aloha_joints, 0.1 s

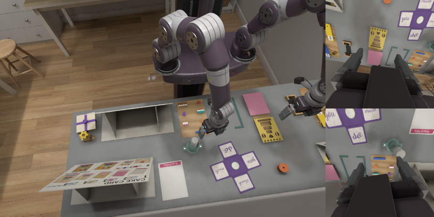R joints -25 24 27 102 -1 27 14, 389 -37 184, 0 -1 -100, 21 -98 1, 94. L joints 19 20 10 113 0 37 -19, 399 306 268, 0 0 -100, 0 -100 0, 94. Torso joints 815. Base. Camera 668 -259 1005, -47 2 -88, 14 99 -5
[0.331, 0.356, 0.169, 1.966, -0.003, 0.649, -0.329, 1.00, -0.437, 0.419, 0.477, 1.786, -0.015, 0.463, 0.240, 1.00, 0.815, 0.000, 0.000, 0.000]

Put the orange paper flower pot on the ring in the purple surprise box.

[0.332, 0.356, 0.169, 1.965, -0.001, 0.651, -0.331, 1.00, -0.520, 0.566, 0.462, 1.644, -0.003, 0.465, 0.315, 1.00, 0.815, 0.000, 0.000, 0.000]
